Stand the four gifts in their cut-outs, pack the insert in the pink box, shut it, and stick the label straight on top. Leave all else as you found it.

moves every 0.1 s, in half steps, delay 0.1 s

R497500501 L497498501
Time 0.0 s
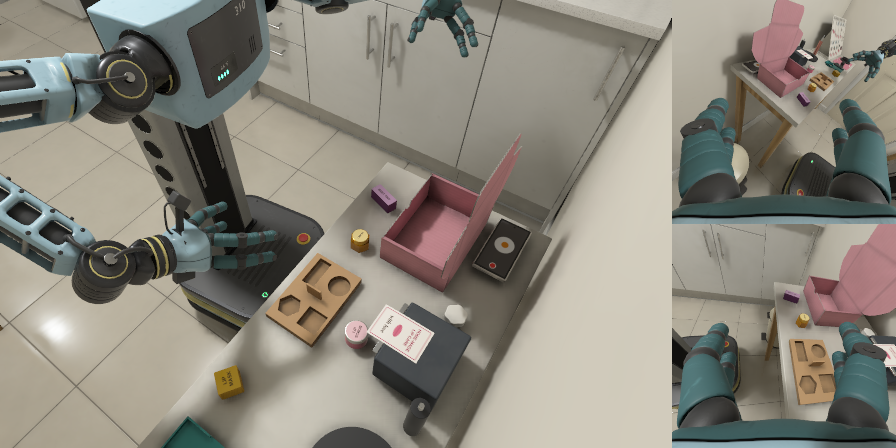C554 R459649355567543561573477436112t519434631i519566631m481566631r481434631e366584353 L556638476494534406405468494112t519566631i519434631m481434631r481566631e493649552

B498496499
B493487495
L496498499 B487474489
R491500495 B480462484
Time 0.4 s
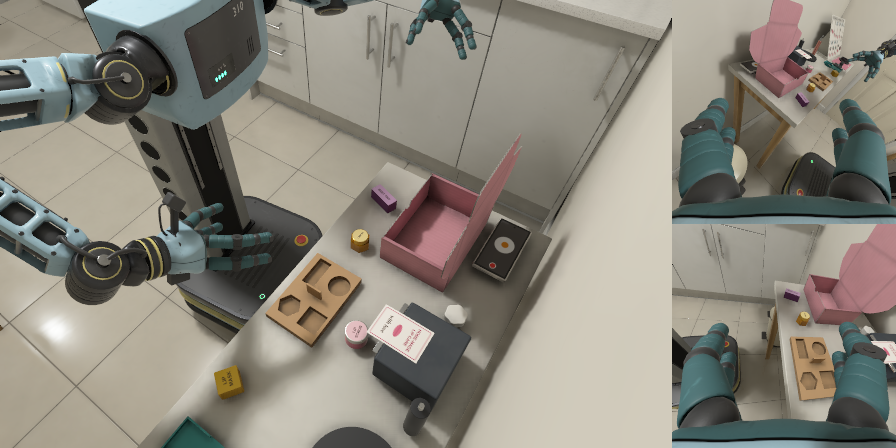C554 R451649350568544559572477434112t519434631i519566631m481566631r481434631e359584350 L551639469492534406405468496112t519566631i519434631m481434631r481566631e490649548

B475453481
B472447479
B471446478
B472448478
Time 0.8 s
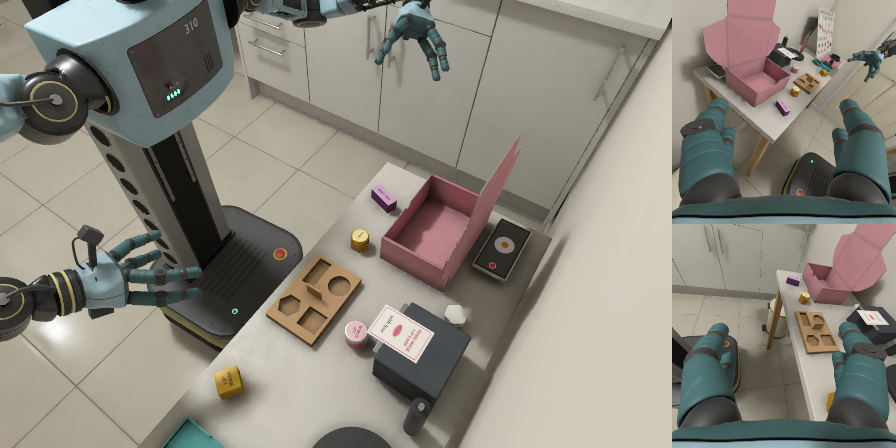C554 R426649335571543555568477430112t519434631i519566631m481566631r481434631e333584341 L532638449487534407405468501112t519566631i519434631m481434631r481566631e475649530

B475453481
B480462484
B486473489
B493486494
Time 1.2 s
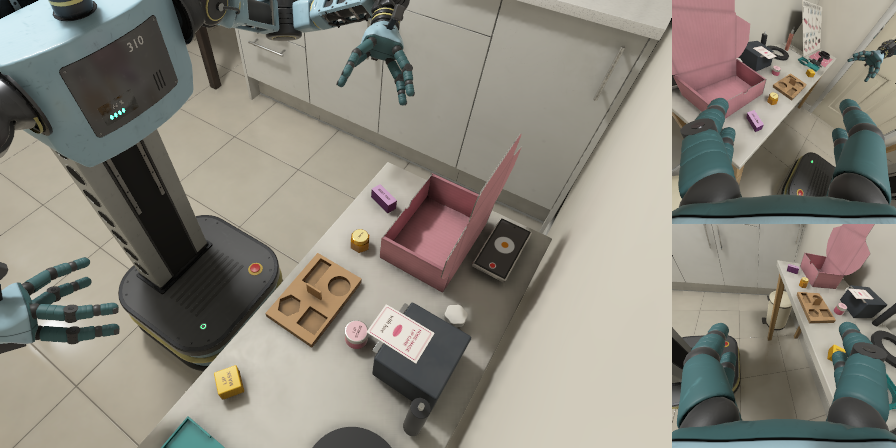C554 R403650324574543552564477427112t519434631i519566631m481566631r481434631e312584334 L515638432483535408405469506112t519566631i519434631m481434631r481566631e463649517

hold
hold
hold
hold
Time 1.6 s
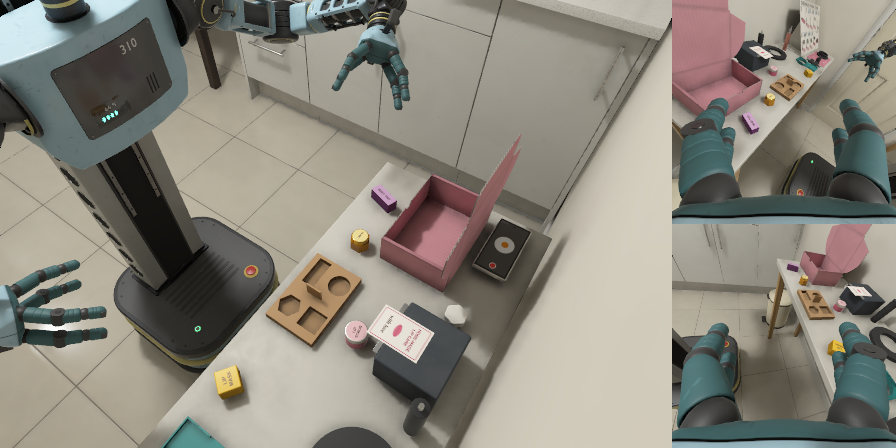C554 R404649325574543552564477427112t519434631i519566631m481566631r481434631e311584334 L515639433483534408405468506112t519566631i519434631m481434631r481566631e462649516

hold
hold
hold
hold
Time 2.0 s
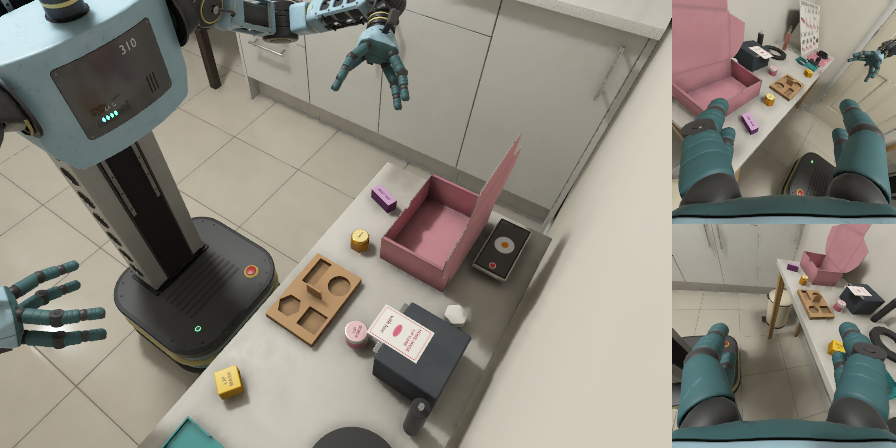C554 R403649324574543552564477427112t519434631i519566631m481566631r481434631e311584334 L515638432483534408405468506112t519566631i519434631m481434631r481566631e462649516

R517496489496504494500t500507500i500493500m500493500r500507500
R529492479492508488500t500512500i500488500m500488500r500512500
R529492481492508488500t500511500i500489500m500489500r500511500
R517494489t500511499i500489499m500489499r500511499
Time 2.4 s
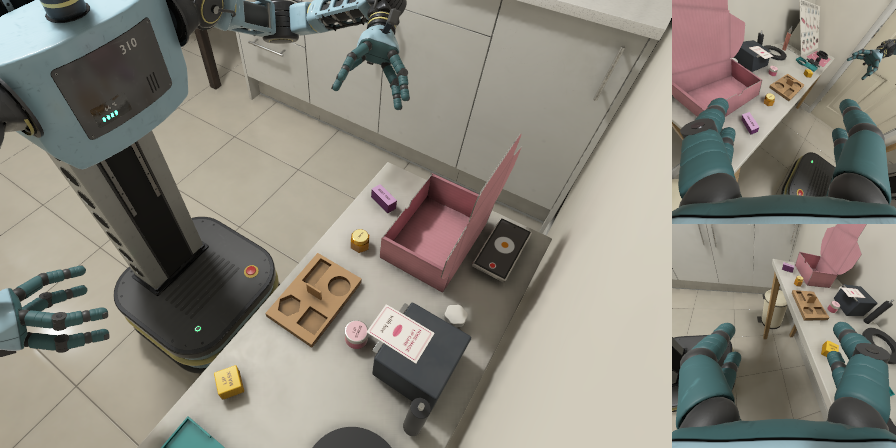C554 R407649322577541548561472426095t519445631i519556632m481556632r481444632e311586333 L515638432483534408405468506112t519566631i519434631m481434631r481566631e462649516

Rt500511500i500489500m500489500r500511500
Rt500511500i500489500m500489500r500511500
Rt500512500i500488500m500488500r500512500
Rt500511500i500489500m500489500r500511500
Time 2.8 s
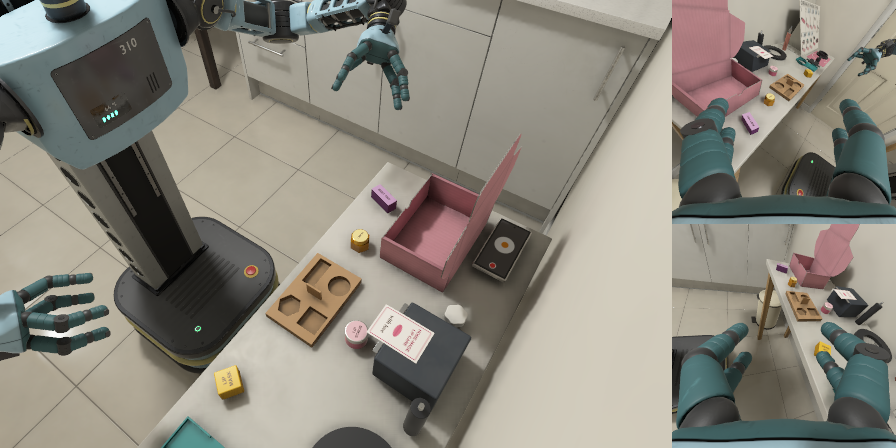C554 R408648321578541547560471426064t519461631i519541631m481541631r481459631e311586333 L515638432483534408405468506112t519566631i519434631m481434631r481566631e462649516

Rt500505500i500496500m500496500r500504500
Rt500503500i500495500m500495500r500505500
Rt500504499i500495499m500495499r500505499
R497500503t500514497i500479496m500479496r500521496
Rt500505499i500492499m500492499r500508499
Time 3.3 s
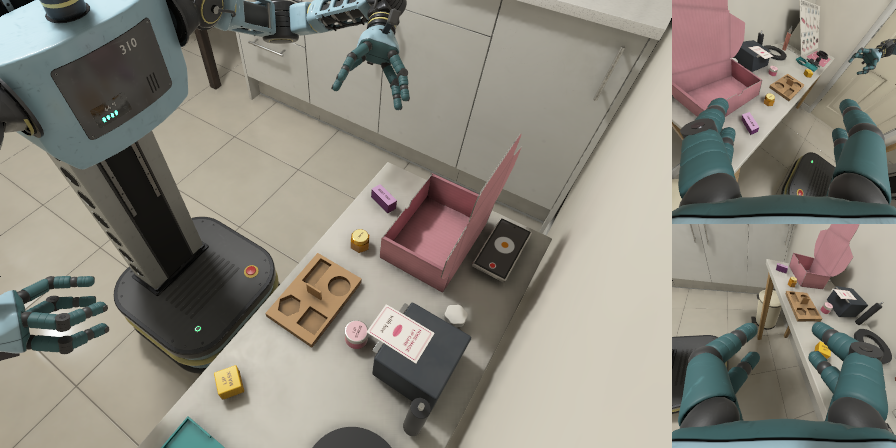C554 R408648321578541547560471426051t519467631i519534631m481534631r481466631e311586333 L515638432483534408405468506112t519566631i519434631m481434631r481566631e462649516

Rt500496501i500503501m500503501r500497501
hold
hold
Ri500503500m500503500r500497500
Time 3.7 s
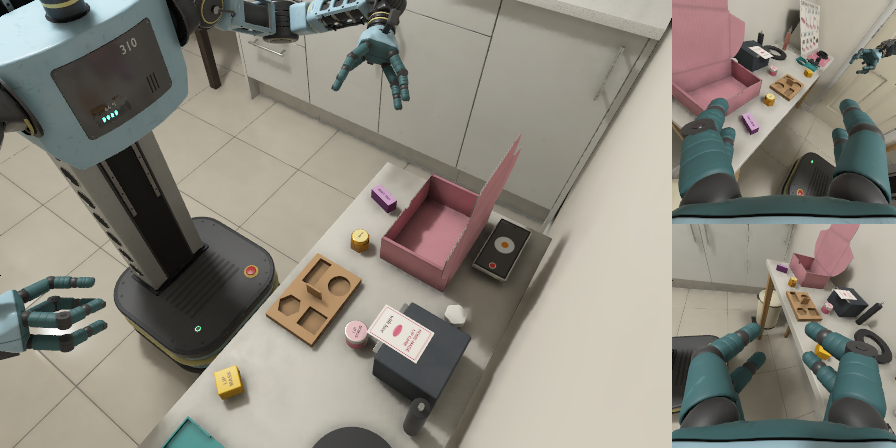C554 R408648322578541547560471426049t519467631i519532631m481532631r481468631e310586333 L515638432483534408405468506112t519566631i519434631m481434631r481566631e462649516

R503498499
R515496495496502494500
R540492485491506484500
R570484475483510472500e514536469
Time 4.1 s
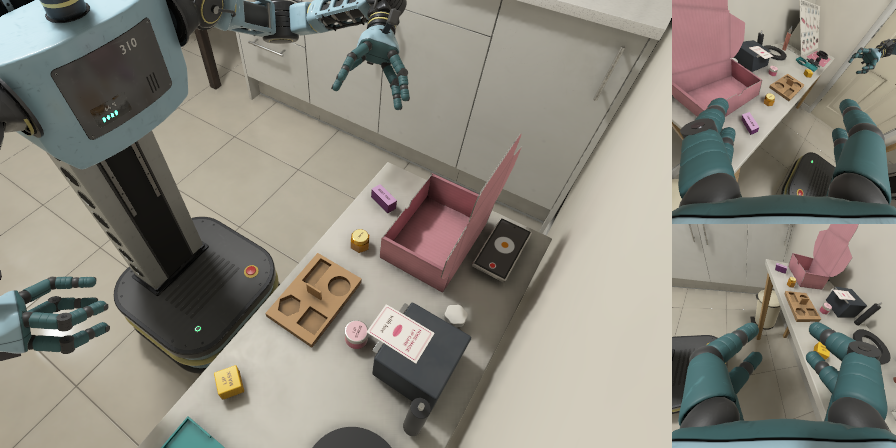C554 R411648320581538545557466426052t519466631i519534631m481534631r481466631e311588332 L515638432483534408405468506112t519566631i519434631m481434631r481566631e462649516

R602476462476516461500e524552454
R632468452470522454500e535566443
R655460444466530450500e549582435
R669456441463538451500e563600432
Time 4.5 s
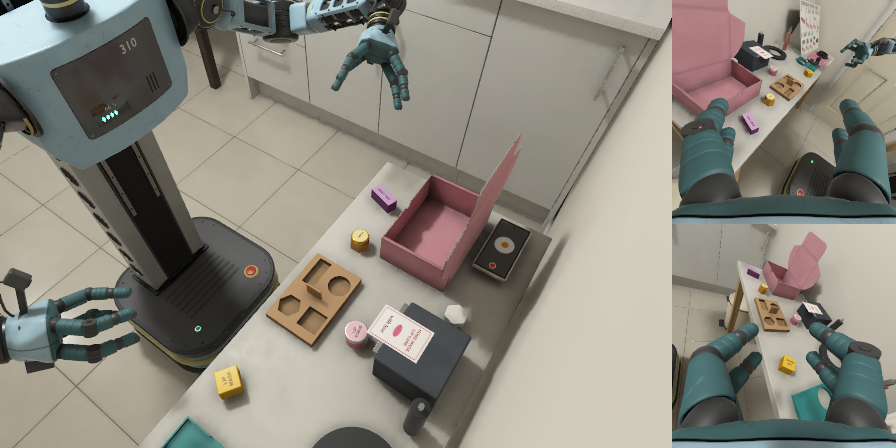C554 R430643313591525532541445427052t519466631i519534631m481534631r481466631e316598323 L515638432483534408405468506112t519566631i519434631m481434631r481566631e462649516

R674456443465546458500
R675464452471548470500
R669478469475546486500
R659496493483538506500e625626465
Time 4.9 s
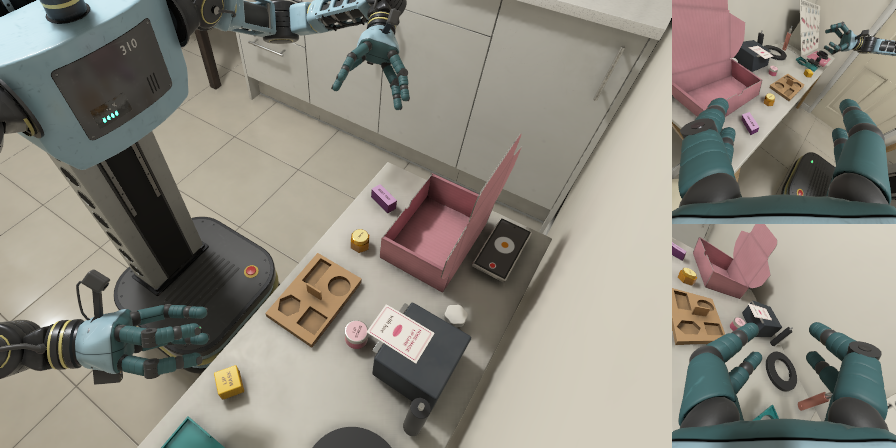C554 R459638303599510506512427433052t519466631i519534631m481534631r481466631e330617312 L515638432483534408405468506112t519566631i519434631m481434631r481566631e462649516

R644516517492530527500e636622482
R610548532507518548500e631614499
R561582532526510566500e607594511
R502606518545506577500e573570517
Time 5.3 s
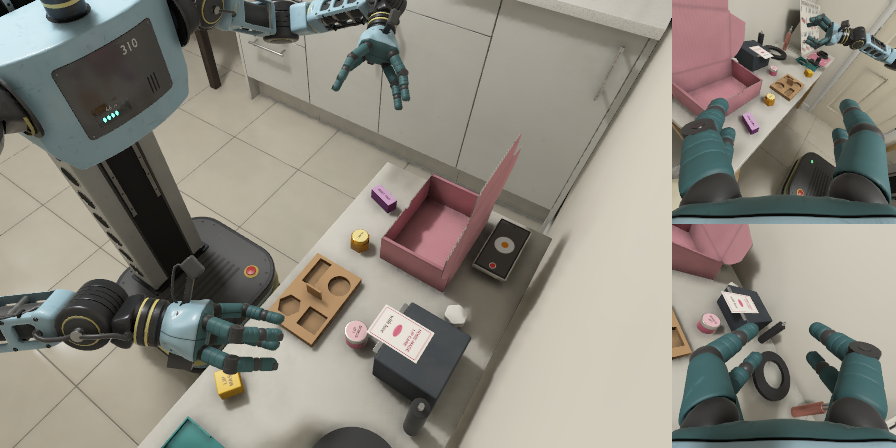C554 R479644305595531492517430430052t519466631i519534631m481534631r481466631e350635310 L515638432483534408405468506112t519566631i519434631m481434631r481566631e462649516

R451614505558508582500e541546516
R415606497564510578500e515530512
R398588497563512571500e501518509
R399566500555510562500e493510506
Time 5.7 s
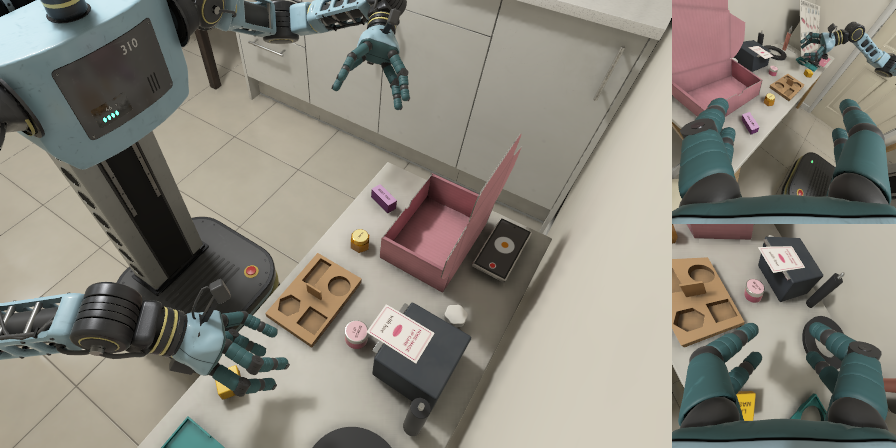C554 R468662306573568506535470411052t519466631i519534631m481534631r481466631e354641312 L515638432483534408405468506112t519566631i519434631m481434631r481566631e462649516

R414546501545508550500e494506504
R435528501531506536500e497502501
R461514502520504521500
hold
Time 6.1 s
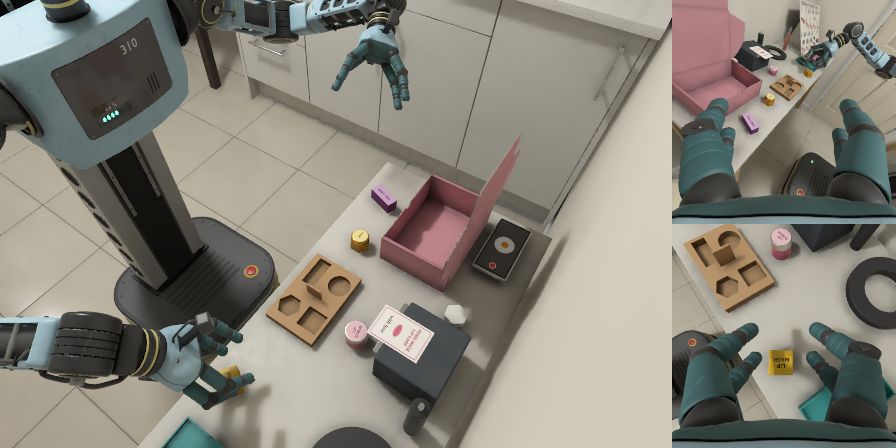C554 R456669306556580520536498407052t519466631i519534631m481534631r481466631e353642313 L515638432483534408405468506112t519566631i519434631m481434631r481566631e462649516

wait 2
R498500499
hold
R498502499
R498520499
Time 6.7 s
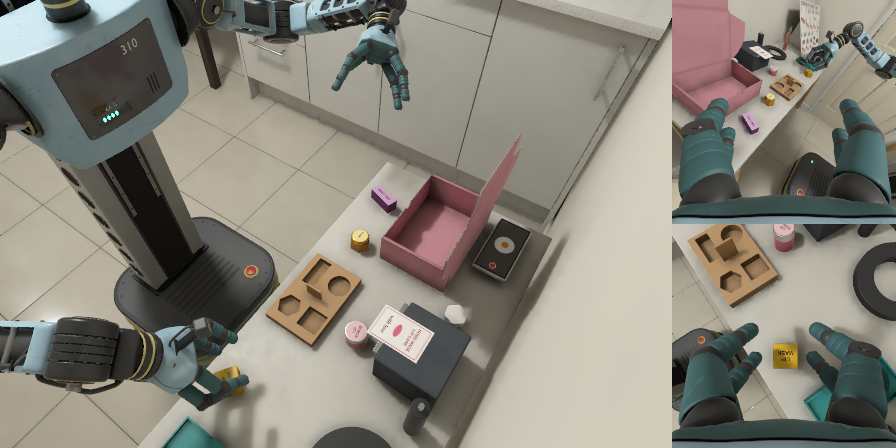C554 R456669306555581521535500406052t519466631i519534631m481534631r481466631e352642313 L515638432483534408405468506112t519566631i519434631m481434631r481566631e462649516

R500538500499502502500
R500552500
R500554500
R497538501
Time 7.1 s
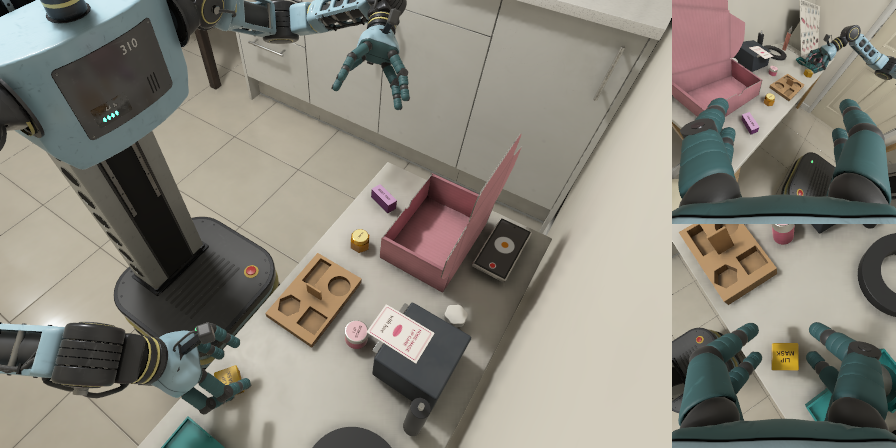C554 R456677306555581520535500406052t519466631i519534631m481534631r481466631e352644314 L515638432483534408405468506112t519566631i519434631m481434631r481566631e462649516

R497520501
R497506501
hold
hold
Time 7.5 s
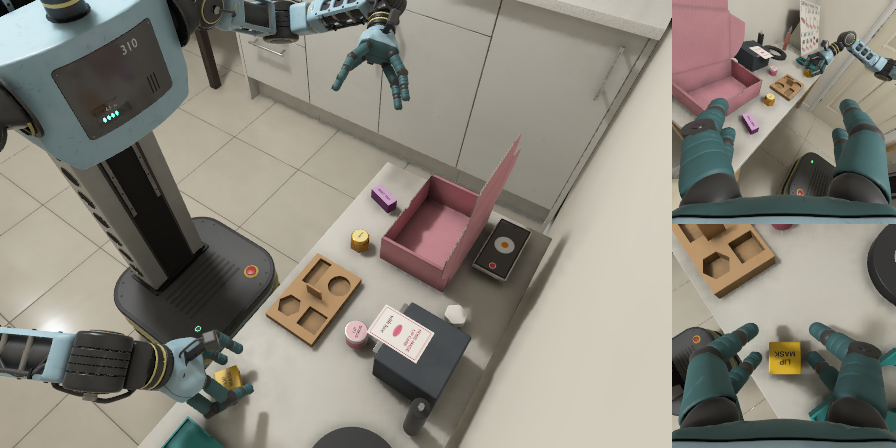C554 R456679306555581520534500406052t519466631i519534631m481534631r481466631e352645314 L515638432483534408405468506112t519566631i519434631m481434631r481566631e462649516

hold
Rt500510500i500489500m500489500r500511500
Rt500504499i500495499m500495499r500505499
Rt500504500i500496500m500496500r500504500
Rt500502500i500498500m500498500r500502500
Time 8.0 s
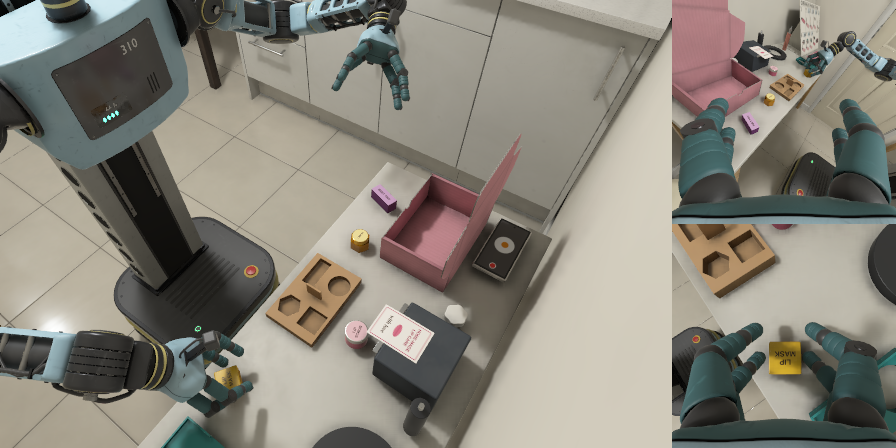C554 R456679306555581520534500406041t519472631i519528631m481528631r481472631e352645314 L515638432483534408405468506112t519566631i519434631m481434631r481566631e462649516

Rt500504499i500494499m500494499r500506499
Rt500504500i500496500m500496500r500504500
Rt500502500i500497500m500497500r500503500
Rt500504499i500493498m500492498r500508498
Rt500507498i500489497m500487497r500513497
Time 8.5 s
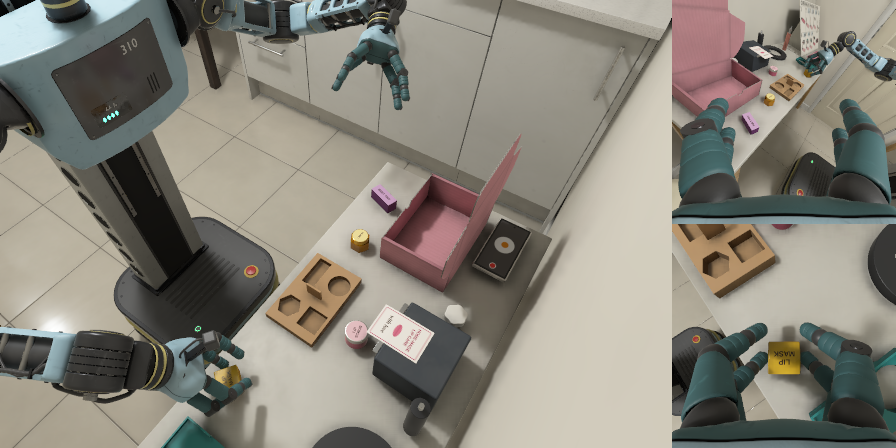C554 R456679306555581520534500406030t519476630i519523630m481526631r481475631e352645314 L515638432483534408405468506112t519566631i519434631m481434631r481566631e462649516

hold
R497488501m500488497r500512497
R497470501t500495502i500508502m500499500r500501500
R510452497498496499500i500509503m500498500
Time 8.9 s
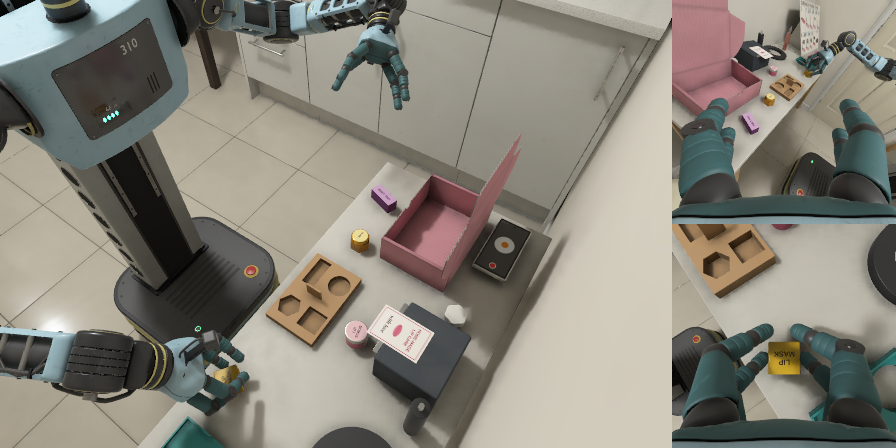C554 R456678306555581520534500406018t519481629i519515628m481525631r481475631e352644314 L515638432483534408405468506112t519566631i519434631m481434631r481566631e462649516

R532442495499486497500r500502501
R554446510501474498500m500497500r500503500
R570462540501464498500m500496500r500504500
R578476569500458500500
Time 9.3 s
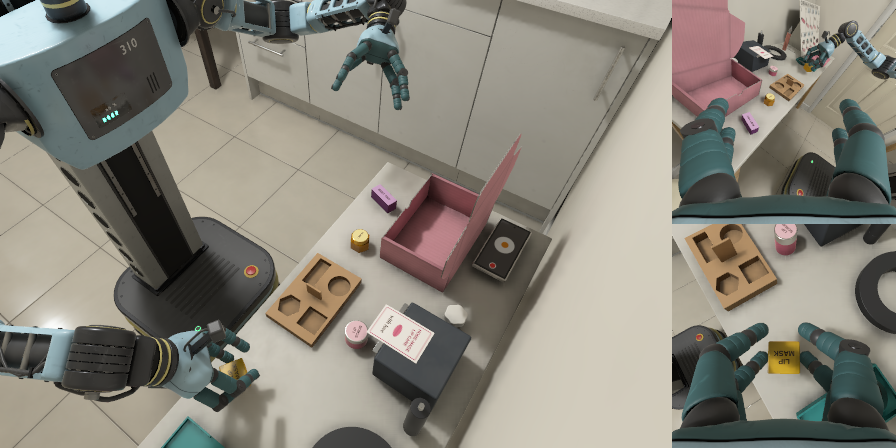C554 R463670308552581527545500411030t519476631i519523631m481526631r481474632e362643313 L515638432483534408405468506112t519566631i519434631m481434631r481566631e462649516

R582484587501454498500r500505499
R582488594501454498500m500495499
R582490594501452498500
R579496590501454498500r500506499
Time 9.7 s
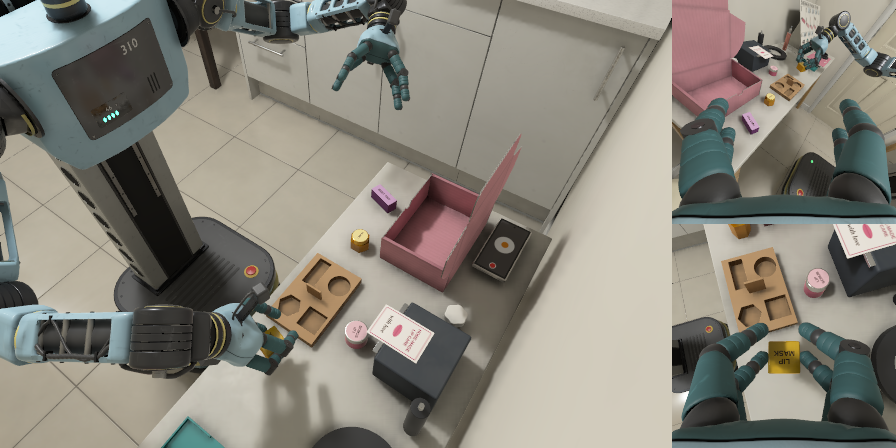C554 R477668322544580540567500426030t519476631i519523631m481525632r481475632e380643317 L515638432483534408405468506112t519566631i519434631m481434631r481566631e462649516

R571504583501458498500m500494499
R555516564501468498500r500506498
R534528541499480497500r500506498
R514534520m500493498r500507498
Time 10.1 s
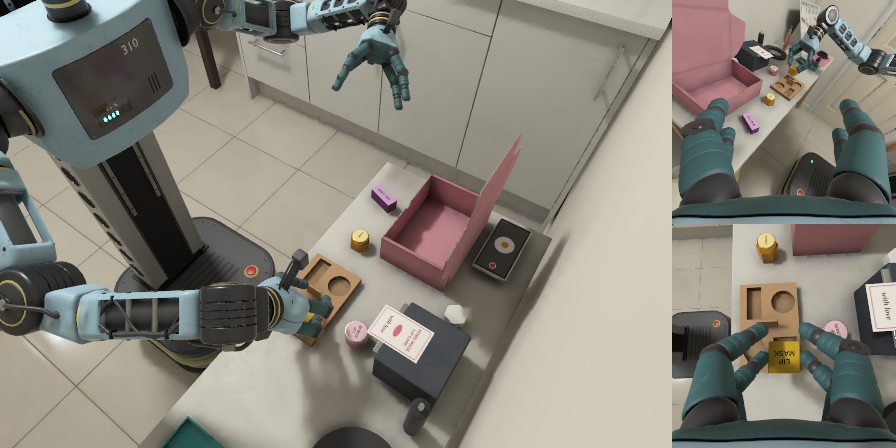C554 R487670334535580548581500441030t519476631i519523631m481525632r481475631e394641323 L515638432483534408405468506112t519566631i519434631m481434631r481566631e462649516

R503528508
R497520501m500492498
R498512499r500507498
Rr500508498
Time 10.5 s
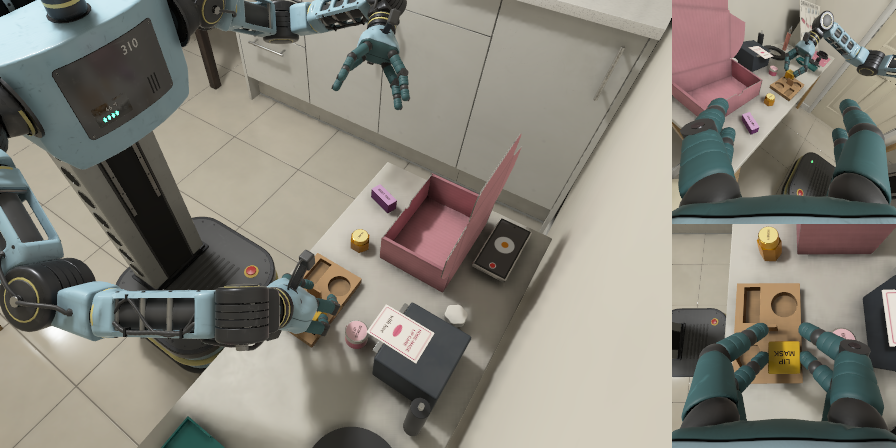C554 R488674335535580549582499442030t519476631i519523631m481525632r481475631e394643324 L515638432483534408405468506112t519566631i519434631m481434631r481566631e462649516

Rm500492498
R496500499m500491498
hold
Rr500509498
hold
Rm500490497
hold
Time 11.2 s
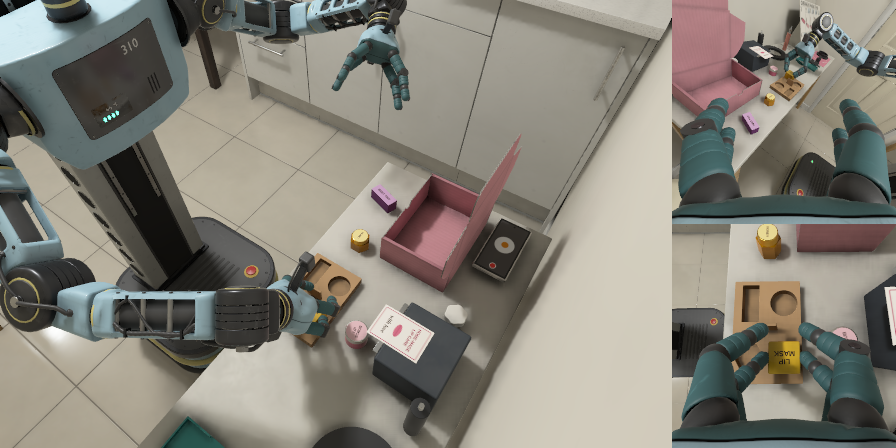C554 R488674335535580548581499442030t519476631i519523631m481525632r481475631e394643324 L515638432483534408405468506112t519566631i519434631m481434631r481566631e462649516

Rr500510498
R496498499m500490497
hold
Rm500490497r500511497
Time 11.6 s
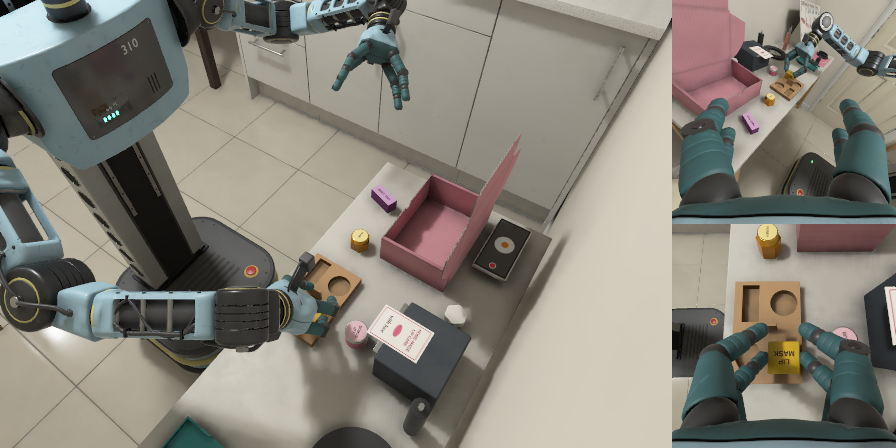C554 R488674335535580548581499442030t519476631i519523631m481524631r481475631e394643324 L515638432483534408405468506112t519566631i519434631m481434631r481566631e462649516

hold
Rm500489497
Rr500512497
hold
R499500497502498501500
R499502497
R499504497501498503500m500488497
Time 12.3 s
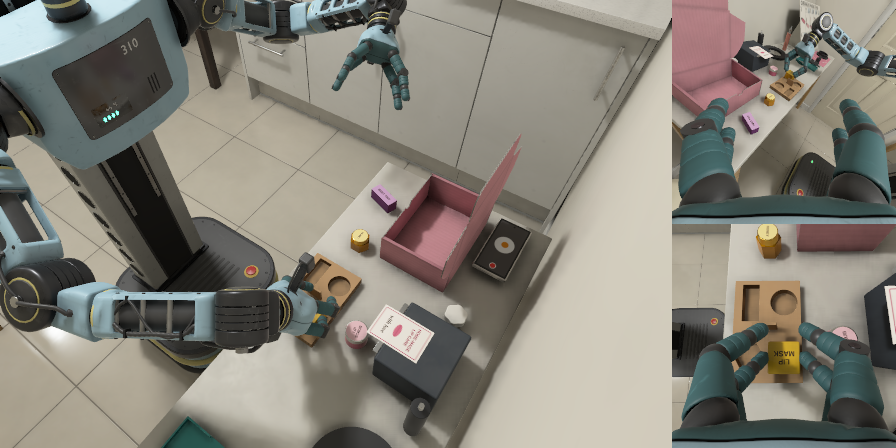C554 R488675334534580549582500442030t519476631i519523631m481524631r481475631e395643324 L515638432483534408405468506112t519566631i519434631m481434631r481566631e462649516

Rr500513496
hold
hold
Rr500513496
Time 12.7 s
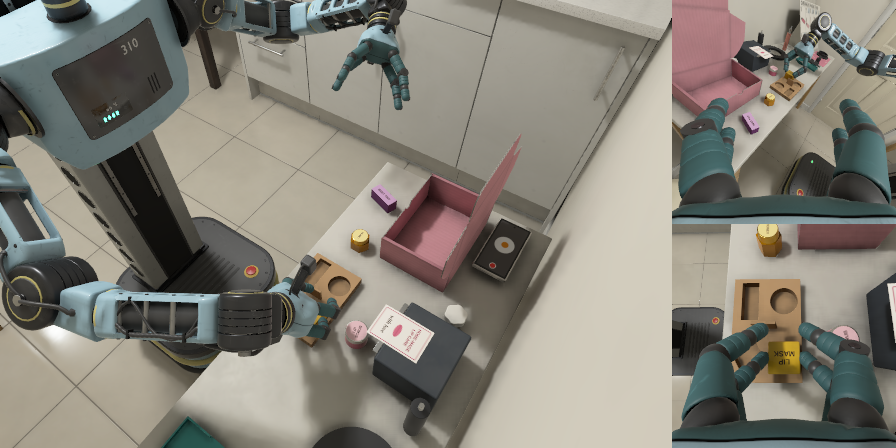C554 R488675334533580549582501443030t519476631i519523631m481525631r481475631e395642324 L515638432483534408405468506112t519566631i519434631m481434631r481566631e462649516

Rm500487497
Rr500514496
hold
Rm500486497
R497500501499500497500
R497500501499502497500
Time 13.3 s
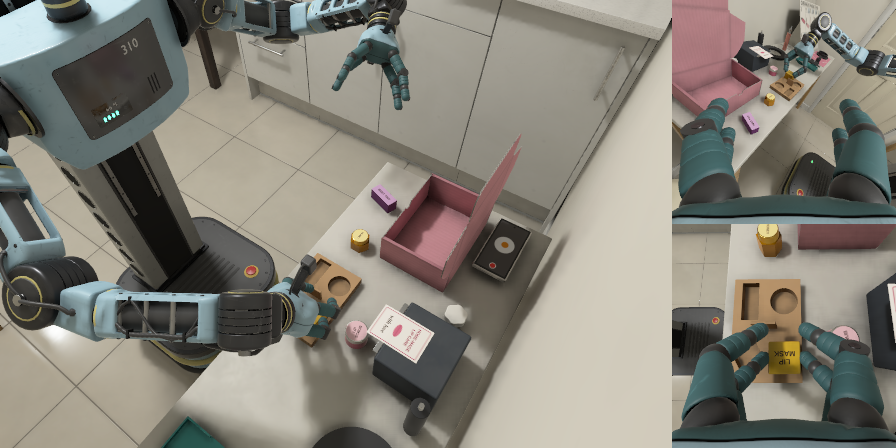C554 R488675334534580549582501443030t519476631i519523631m481525632r481476631e395642324 L515638432483534408405468506112t519566631i519434631m481434631r481566631e462649516

hold
Rm500485496
hold
Rr500515496
Rm500485495
hold
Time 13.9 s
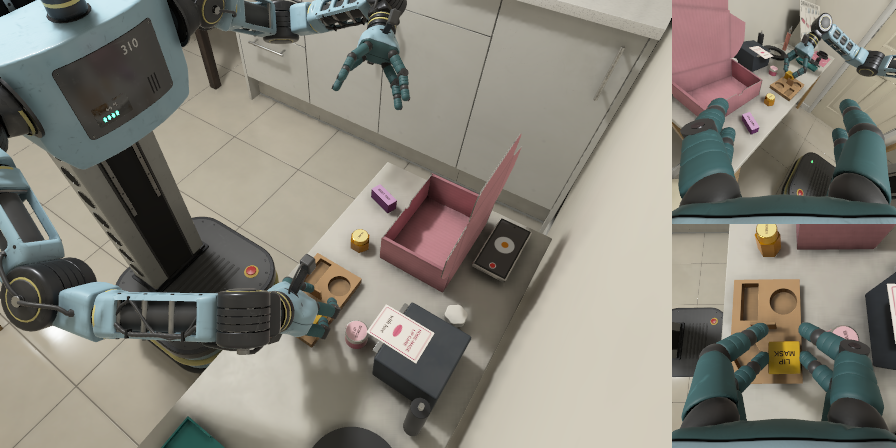C554 R488675334535580549582500442030t519476631i519523631m481525632r481476631e395643324 L515638432483534408405468506112t519566631i519434631m481434631r481566631e462649516

Rm500484495
R496500500
R496504500
R496510500r500516496
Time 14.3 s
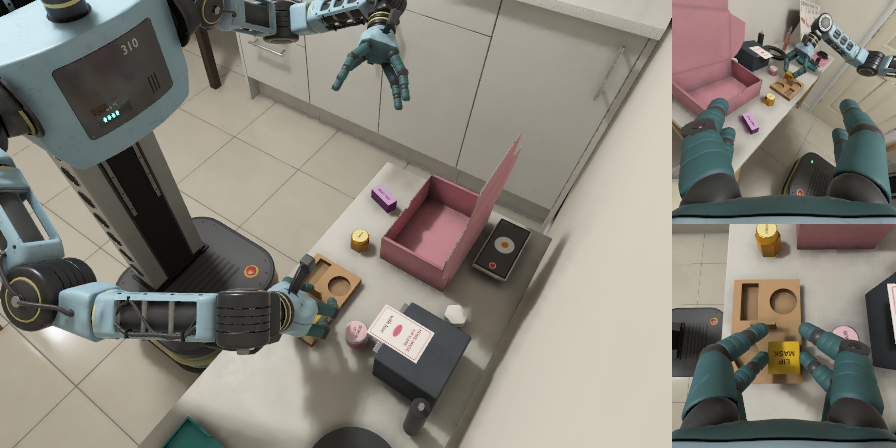C554 R488675334535580549582500442030t519476631i519523631m481524631r481475631e394643324 L515638432483534408405468506112t519566631i519434631m481434631r481566631e462649516

R496514499m500484495
R498516499
hold
hold
